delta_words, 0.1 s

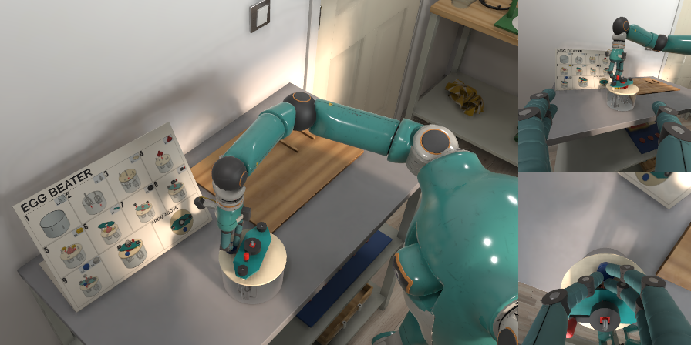R -68 1038 773, -3 100 0, 25 1 97, 1, tips 0 -10 145, 12 10 146, -12 6 147. L 64 971 425, -49 7 87, 87 0 49, 126, tips 0 75 145, 12 -74 147, -12 -74 147. Base. Camera 1170, 0 72 70, 100 0 0

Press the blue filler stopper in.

R down 1 close 1t500503501i500496501m500498500 L right 0
